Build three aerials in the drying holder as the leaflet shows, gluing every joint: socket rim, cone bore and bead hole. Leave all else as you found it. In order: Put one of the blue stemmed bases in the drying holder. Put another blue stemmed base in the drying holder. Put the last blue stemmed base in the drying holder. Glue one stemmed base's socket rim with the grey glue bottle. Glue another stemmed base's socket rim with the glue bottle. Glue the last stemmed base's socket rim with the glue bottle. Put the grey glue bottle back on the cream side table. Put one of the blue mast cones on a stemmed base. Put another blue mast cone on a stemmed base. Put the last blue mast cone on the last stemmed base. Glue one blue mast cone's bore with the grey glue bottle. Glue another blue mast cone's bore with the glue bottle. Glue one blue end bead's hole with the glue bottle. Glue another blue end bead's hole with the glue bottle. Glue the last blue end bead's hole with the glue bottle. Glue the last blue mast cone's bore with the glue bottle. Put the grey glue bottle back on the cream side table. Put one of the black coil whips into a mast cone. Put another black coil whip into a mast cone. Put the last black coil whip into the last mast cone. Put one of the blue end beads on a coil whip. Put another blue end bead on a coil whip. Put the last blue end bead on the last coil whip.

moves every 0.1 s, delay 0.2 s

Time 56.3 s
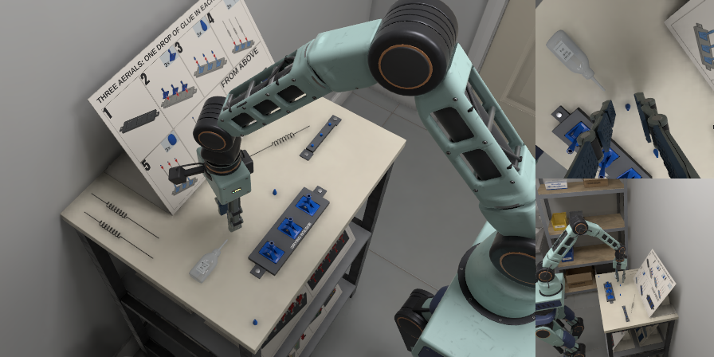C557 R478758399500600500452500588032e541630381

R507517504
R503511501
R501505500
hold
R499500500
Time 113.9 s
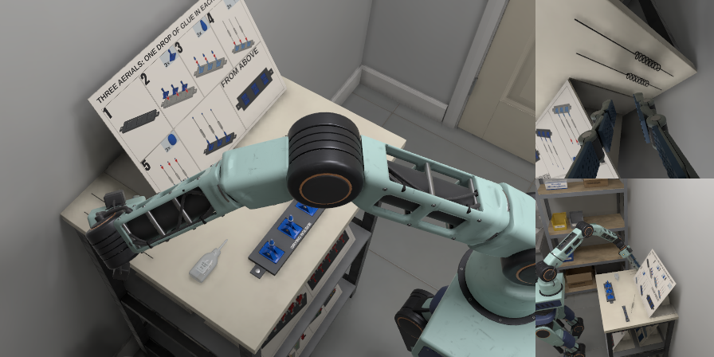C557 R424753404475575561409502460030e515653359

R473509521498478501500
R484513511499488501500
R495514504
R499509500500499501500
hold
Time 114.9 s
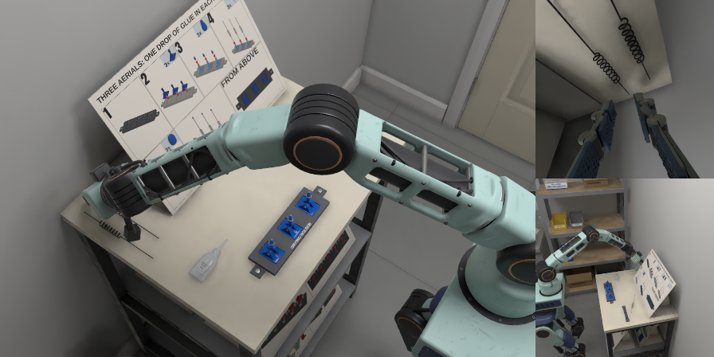C557 R413760413456576548426501432029e515658371

R500509501
R500504500
hold
hold
R500500500500500500483
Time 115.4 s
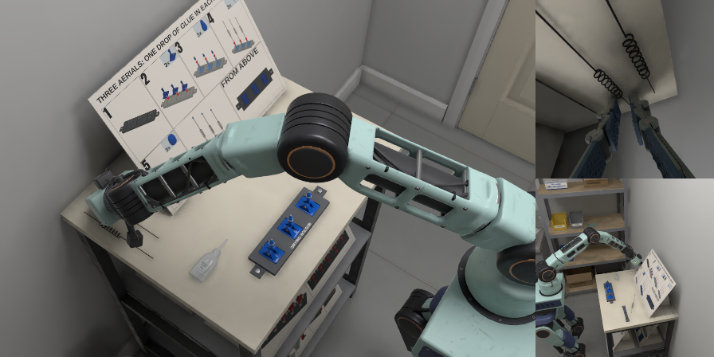C557 R412765413456576548426501432017e513660370

hold
hold
hold
hold
hold
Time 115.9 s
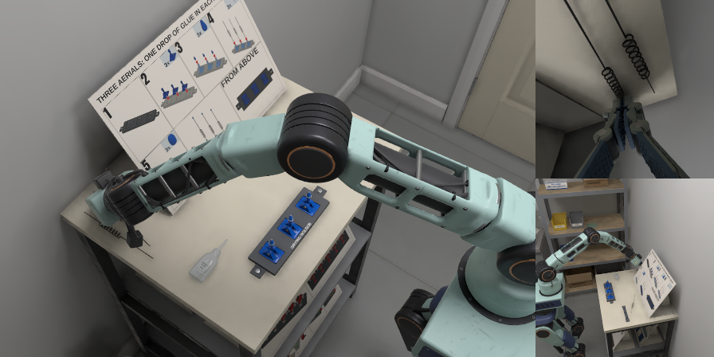C557 R412765413456576548426501432000e513660370

hold
hold
R501489499499500500500
R506480497497500498500
R521478490491501493500
R537483483483503488500
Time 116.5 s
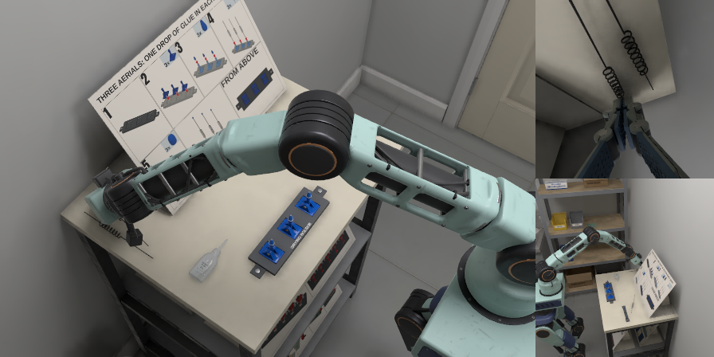C557 R413761412457577547427500432000e515657371

R547484479478504484500
R552486478476504482500
R555488479475505481500
R556488481474506480500
R556488483474506480500
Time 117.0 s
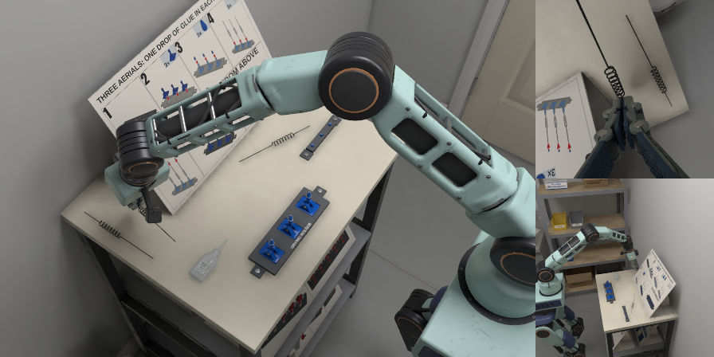C557 R439752402484597516421497438000e529646388

R557489485474506480500
R557489486475505481500
R557489486474505481500
R558489486474505481500
R558490486474504482500
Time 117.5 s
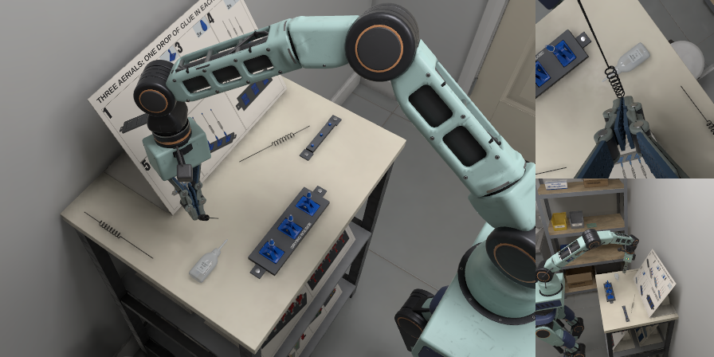C557 R469746394517594471415499448000e539648404

R556491486474503483500
R551494487476502484500
R532503492484501490500
R514511496493500495500
R504511499
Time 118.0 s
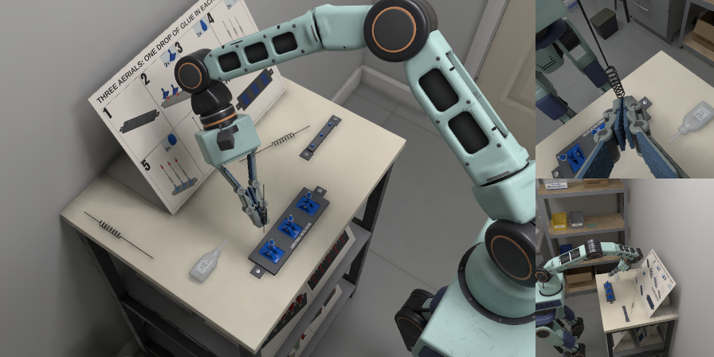C557 R496743388536567435412502452000e547656416

R501508500
hold
R500501500
hold
hold
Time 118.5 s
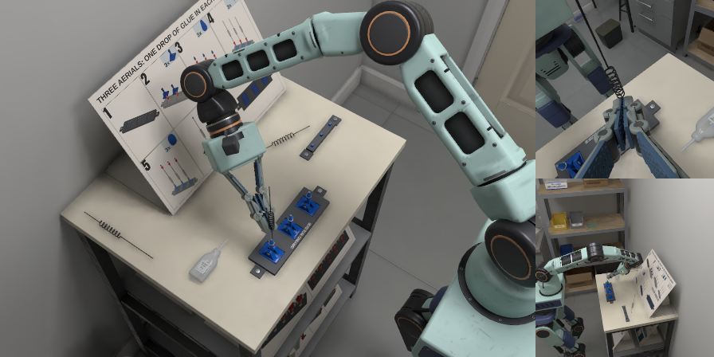C557 R496746388538566435412503452000e546658417

hold
R500500500500500501500
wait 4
R500501500
R500502500
R500503500
R500504500
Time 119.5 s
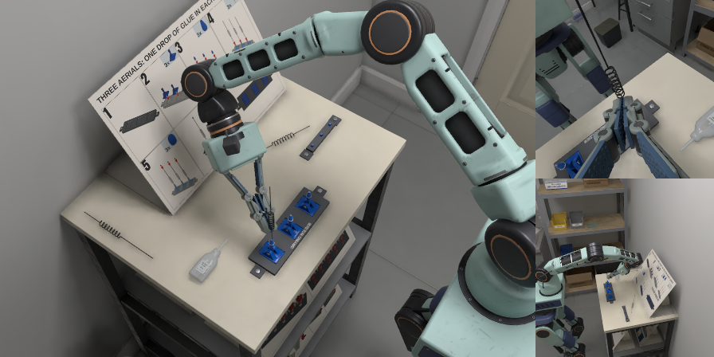C557 R496747388537566435412502452000e546658417

R500503500
R500502500
hold
hold
hold
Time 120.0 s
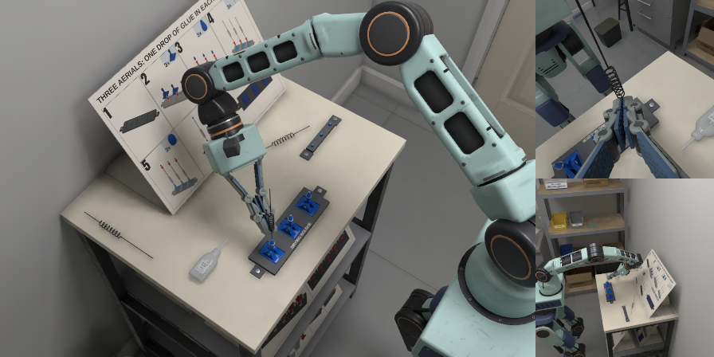C557 R496748388537566435412502452000e546659417

R500504500
R500507500
R500508500
R500508500
R500509500
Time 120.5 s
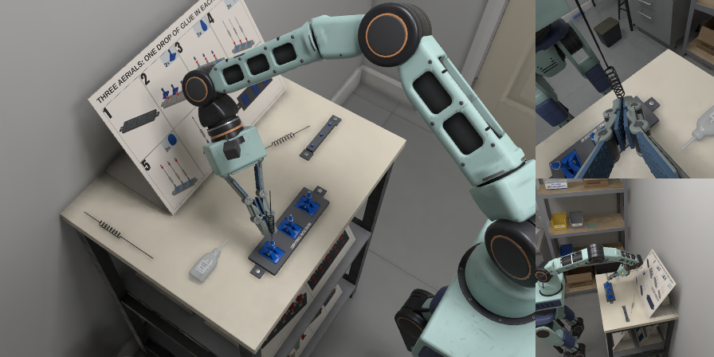C557 R497750388537566435412502452000e545660418

R500509500
R500506500
hold
R500503500
R500501500
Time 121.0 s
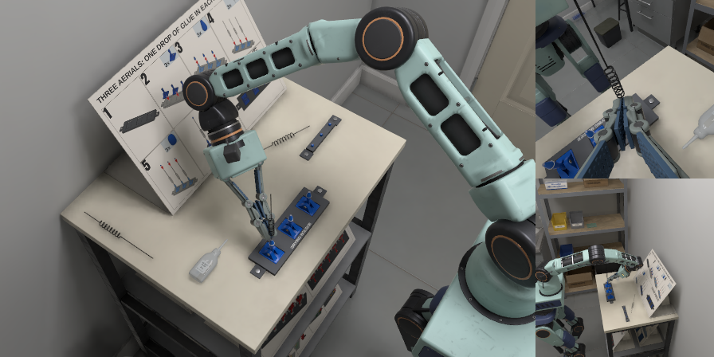C557 R496753388537565434412502452000e544662418

hold
hold
hold
R500500500500500500500
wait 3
R500500500500500500514
hold
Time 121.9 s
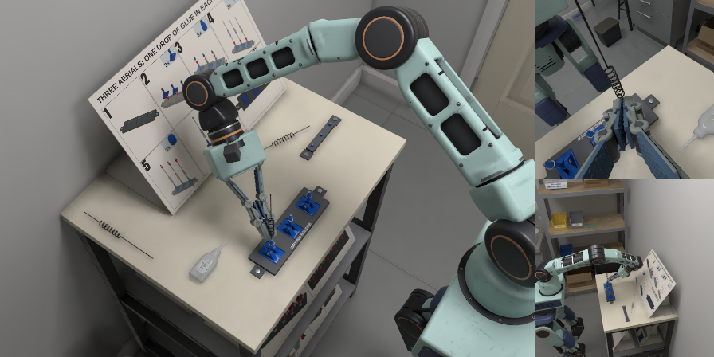C557 R496752388537566434412502452000e545662418

hold
hold
hold
hold
R494500510
R486500520501500501510
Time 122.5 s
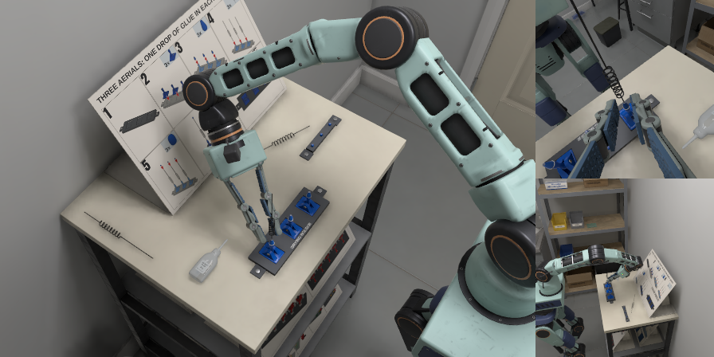C557 R496752388537566434412502452020e545662418

R472501522507498506500
R458500519514495513500
R447498512520493518500
R443497507524493521500
R440495505526492523500
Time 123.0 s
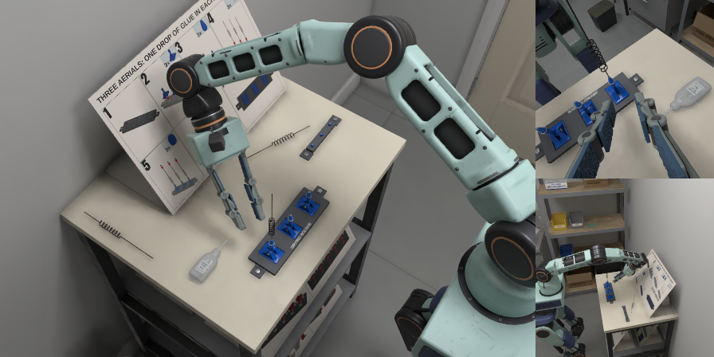C557 R482752397531578446415498448030e538662413

R440493505526492523500
R440493505525492523500
R439494505526492524500
R439496505526492524500
R440499505525492523500
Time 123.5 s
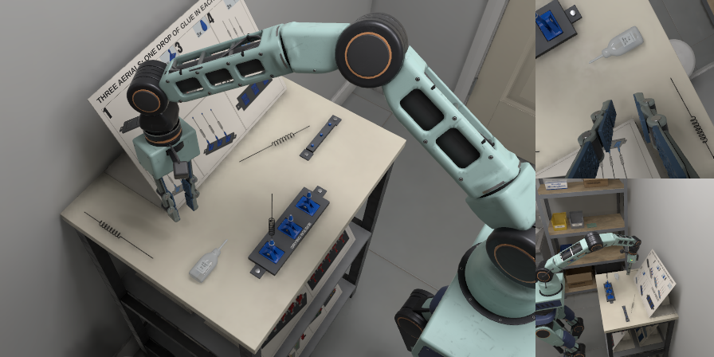C557 R450750400498600491426492433030e533649397

R440504505525492523500
R441509504525492524500
R451514501521493520500
R464517500516494515500
R481517500509497509500
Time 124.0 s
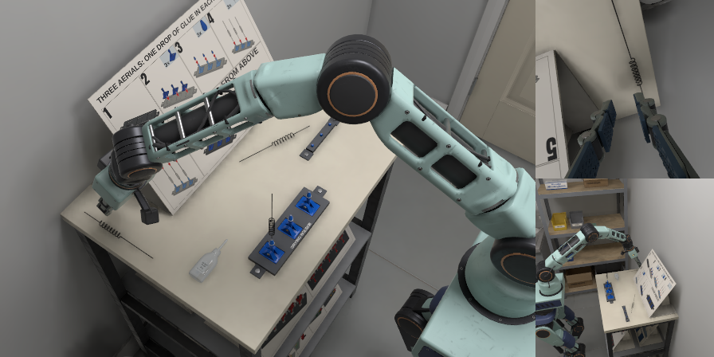C557 R418752403457585531439498421030e521648376

R494515499
R499508500
R500503500
hold
hold
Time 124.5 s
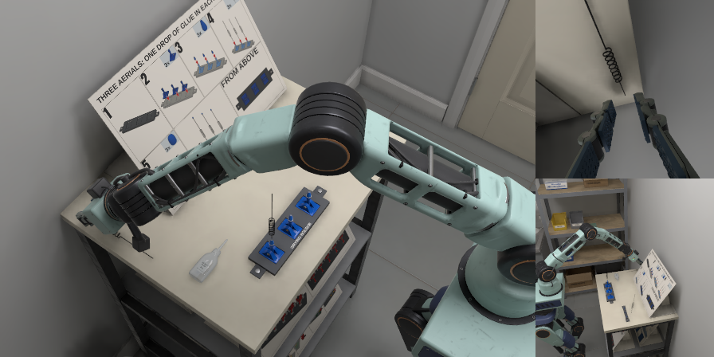C557 R410759402447576538442501419030e517653367

hold
R500508500500499500484
R500516499
R500515499
R500509499
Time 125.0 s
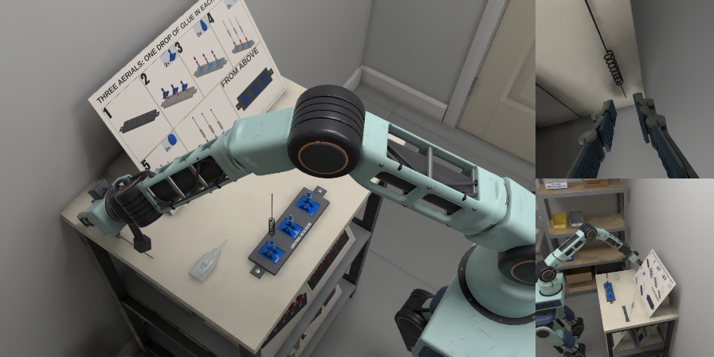C557 R411763402447576538443501418019e515655367

hold
hold
hold
R501500500500500500486
hold
R500500500
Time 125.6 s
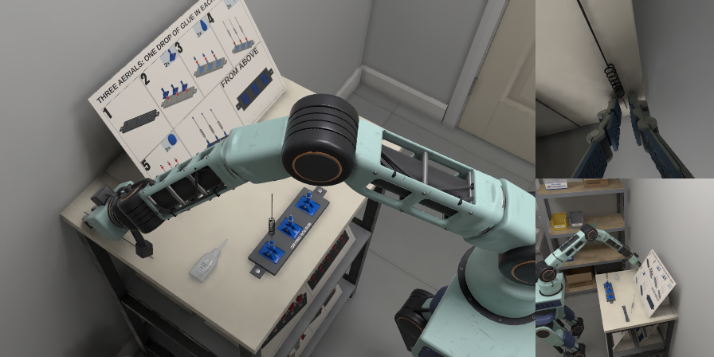C557 R411765402447576538443501418014e515656366

hold
hold
hold
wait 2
R502489500499500499500
R508478499498501498500
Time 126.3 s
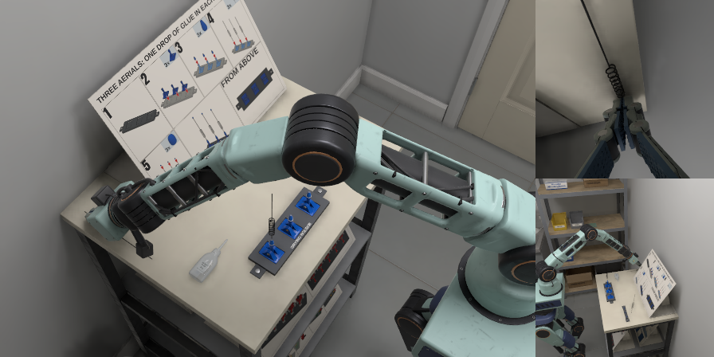C557 R411765402447576538443501418000e515656366

R526476498492504495500
R544481496486507491500
R554484497482508487500
R559486497480508485500
R561488500478508484500
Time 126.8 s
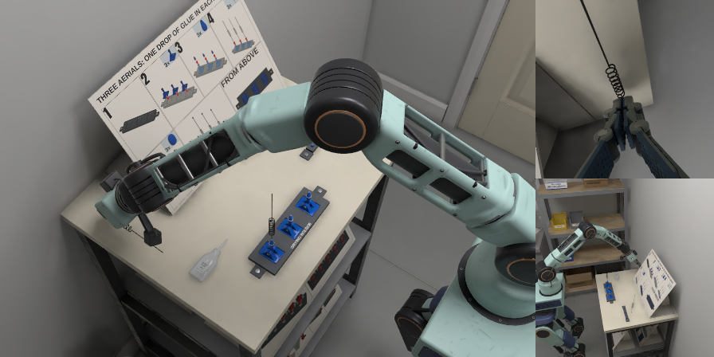C557 R424755401457585530437495423000e527642379

R562490502477509484500
R562492504475510483500
R562491507475510483500
R560491509474510483500
R561492511474511483500
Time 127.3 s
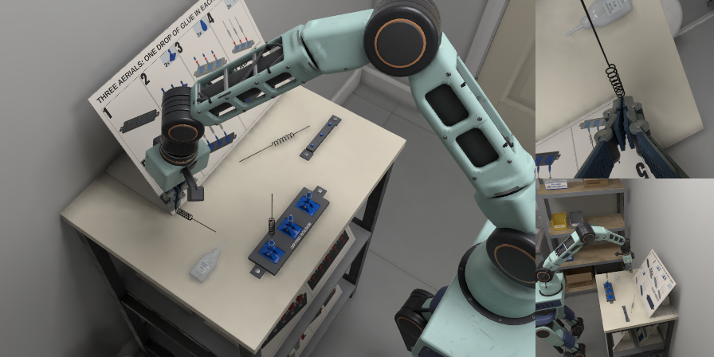C557 R458749403486599497422487439000e546638401

R560493512475511483500
R560492513475510483500
R560491513476510484500
R560492514476510485500
R560493513478509487500
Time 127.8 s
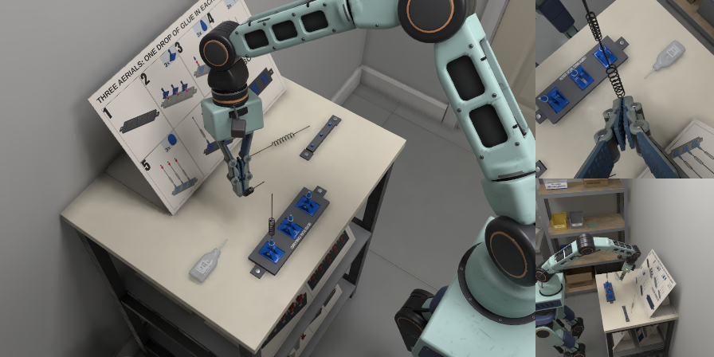C557 R491744409510588453408490462000e560645417

R555495511480507488500
R537503507487504492500
R515512503494501496500
R504513500
R501508500
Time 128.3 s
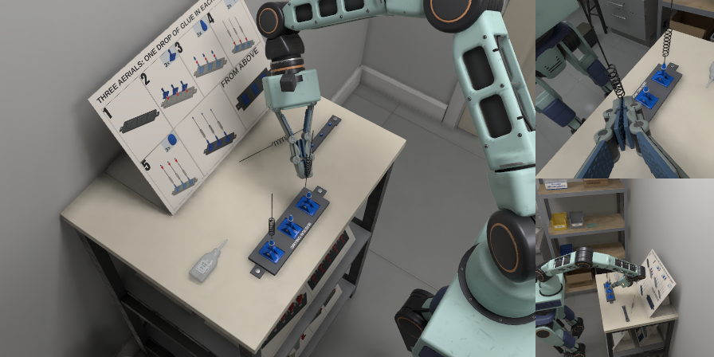C557 R516743415516566426403497476000e570654427

hold
R500501500
hold
hold
hold
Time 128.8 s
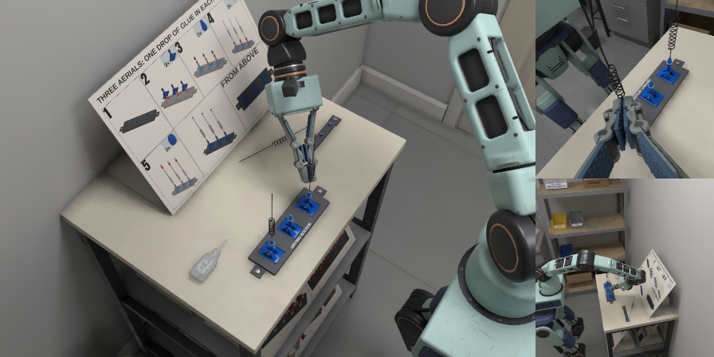C557 R517746415517565426403498476000e569655428

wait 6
R500502500
R500503500
R500504500
R500504500
hold
R500501500
R500501500
